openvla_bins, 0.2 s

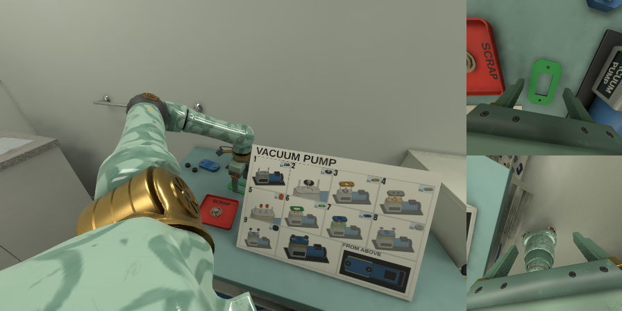R 399 327 106, 0 84 55, 39 50 -77, 110. L 29 109 702, -1 82 57, 49 -49 72, 78. Base. Head 67 33. Camera 1354, 0 -84 -55

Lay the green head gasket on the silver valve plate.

128 128 128 128 128 128 255 130 133 129 128 128 128 180 128 128 128 128 128
